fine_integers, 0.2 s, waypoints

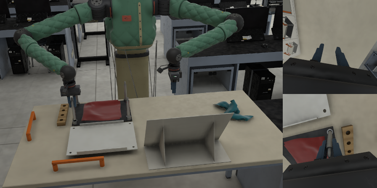R 667 -421 137, 1 0 -100, 0 -100 0, 17. L 734 173 227, 0 0 -100, -100 5 0, 38. Base. Camera 2310 -170 1029, -88 9 -46, 11 99 -2
66722,-42128,13709,-31375,-38,-91,1737,73360,17294,22743,-21643,22729,-22,3762,0,0,0

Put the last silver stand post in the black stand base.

66793,-42082,13128,-31376,-38,-91,0,73399,17314,22716,-21646,22731,-18,3762,-5,-5,0
